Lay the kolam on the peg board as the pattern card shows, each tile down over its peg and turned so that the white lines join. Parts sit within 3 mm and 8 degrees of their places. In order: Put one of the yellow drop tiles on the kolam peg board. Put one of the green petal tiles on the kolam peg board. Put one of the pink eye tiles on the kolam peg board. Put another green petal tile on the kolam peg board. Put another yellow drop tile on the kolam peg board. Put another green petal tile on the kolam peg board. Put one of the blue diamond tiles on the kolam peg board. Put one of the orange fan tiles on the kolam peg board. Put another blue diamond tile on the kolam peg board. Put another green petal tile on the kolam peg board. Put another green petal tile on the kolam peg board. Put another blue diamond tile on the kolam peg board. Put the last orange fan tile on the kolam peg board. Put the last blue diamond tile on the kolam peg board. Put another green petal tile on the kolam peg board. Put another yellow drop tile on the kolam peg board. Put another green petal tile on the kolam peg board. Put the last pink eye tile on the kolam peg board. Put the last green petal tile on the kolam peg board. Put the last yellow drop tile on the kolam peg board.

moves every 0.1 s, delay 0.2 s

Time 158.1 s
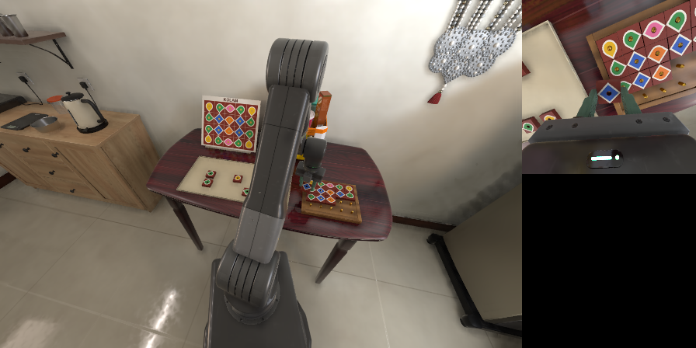C545 R556664390504600507589500455043e519529346

R554508481497489501500
R549508482497490500500
R535506487498493500500
R520504492499496500500
R508501496499498500500
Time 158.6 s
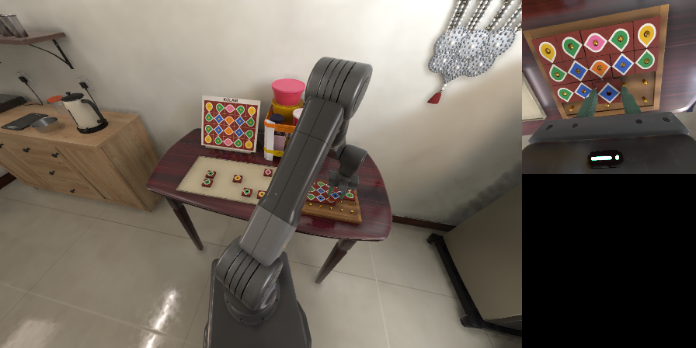C545 R586668380500600501597500475043e539537345

R502500499
hold
hold
hold
hold
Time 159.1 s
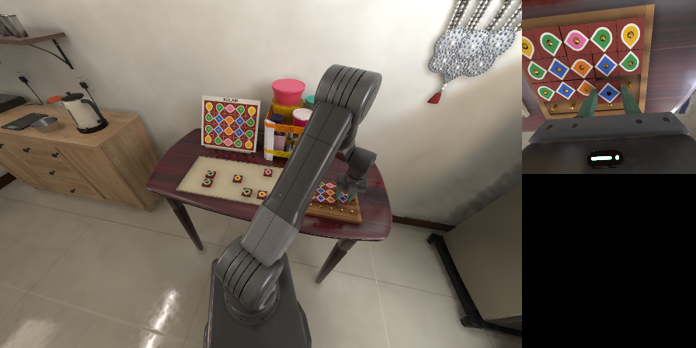C545 R592670378500600500598500478043e543539345

R498499499
R497499499
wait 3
R499500500
R499502500
R499503499
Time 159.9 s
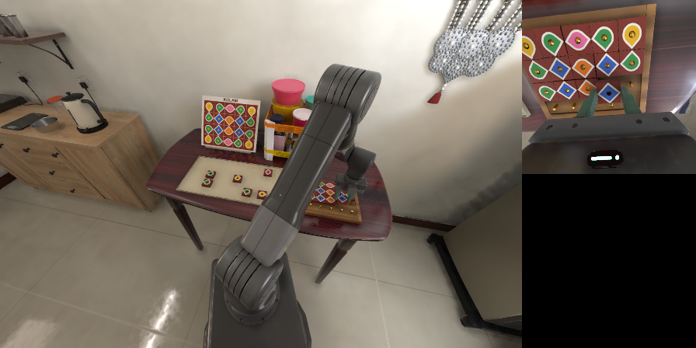C545 R591670378500600500598500478043e543539345

R500504499
R500505499
R499505499
R498505499
R498506499
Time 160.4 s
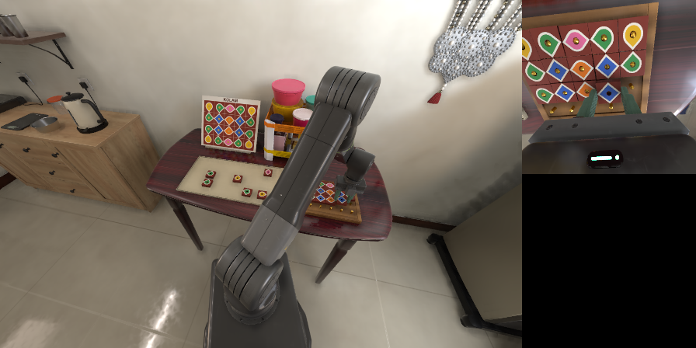C545 R591672378500600500598500478043e543540346

R498504499
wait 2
R498500499500500500514
R498500499500500500511
R498499499
hold
